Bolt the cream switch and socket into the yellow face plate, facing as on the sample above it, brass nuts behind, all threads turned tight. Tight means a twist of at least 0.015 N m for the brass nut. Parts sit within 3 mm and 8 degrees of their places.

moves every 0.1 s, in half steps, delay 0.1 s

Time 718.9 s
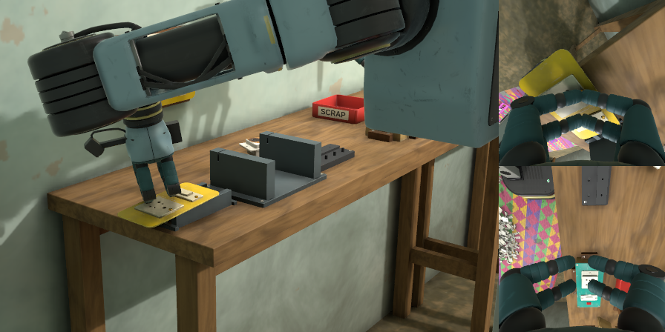C518 R565572621500600500421500561014t519485609i519515609m481515609r481485610e637518590 L466602519515599505506494600000t519506609i519494609m481495608r481505608e460537443

L496504480506658508500
L490504482506658508500
L490504487505634507500e494482487
L495504493504588505500
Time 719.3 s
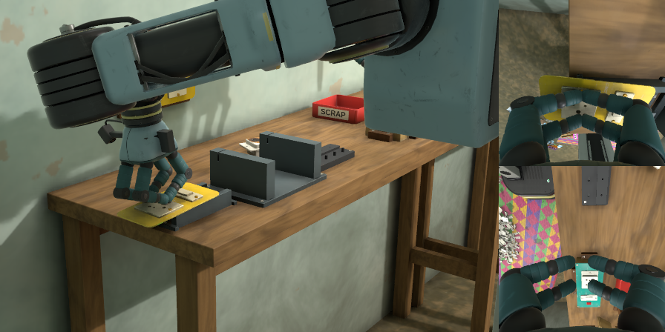C518 R565572621500600500421500561014t519485609i519515609m481515609r481485610e637518590 L464602515511599497578493562000t519506609i519494608m481495608r481505608e460535444

L499504498501544502500
hold
hold
hold
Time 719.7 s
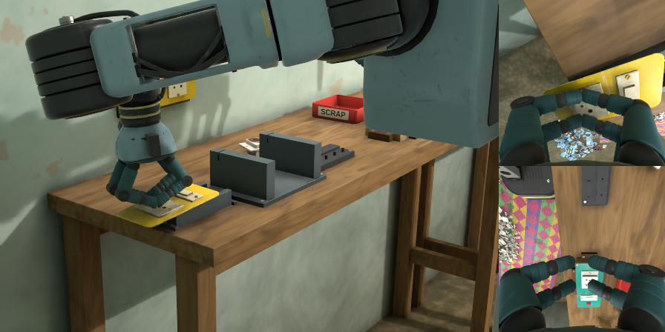C518 R565572621500600500421500561014t519485609i519515609m481515609r481485610e637519590 L464602515510599496589493546000t519506609i519494608m481495608r481505608e460534445

hold
L503502501t500494495i500509493m500509493r500492493
L502502499500498500500t500499500i500499500m500499500r500499500
L504496498499486498500t500502500i500498500m500498500r500502500
L504490500499474498500t500505500i500495500m500495500r500504500
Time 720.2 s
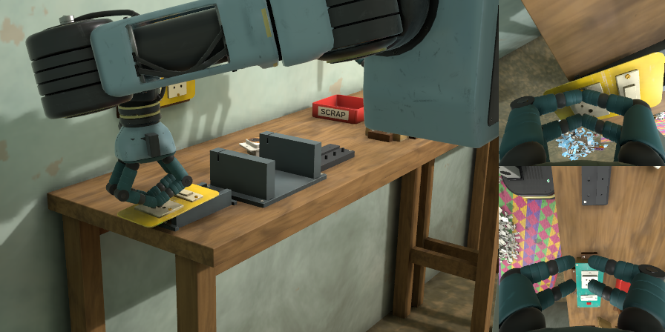C518 R565572622500600500421500561014t519485609i519515609m481515609r481485610e637519590 L464602514510599496588493547000t519506609i519493609m481493609r481506609e460534444

L504490500499474498500t500508500i500494500m500493500r500508500
Li500494500
hold
hold
